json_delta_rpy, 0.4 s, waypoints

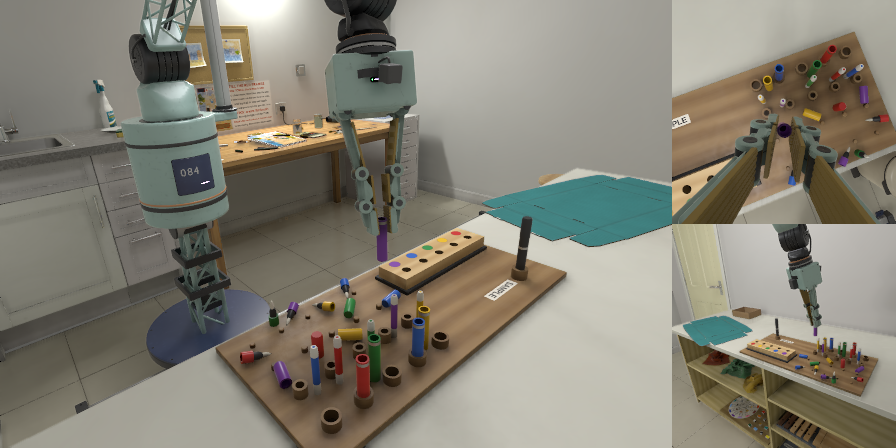R 993 -27 201, 24 -13 -96, -48 -88 0, 16. Base. Camera 1399 -447 440, -72 58 -39, 64 76 -5

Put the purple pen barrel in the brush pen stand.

{"arm": {"position": {"x": -49.3, "y": 118.9, "z": -56.9}, "rotation": {"roll": 0.2, "pitch": 0.4, "yaw": -6.9}, "grip": 0.08}, "base": {"forward": 0.0, "left": -0.1, "turn_left": 0.0}}
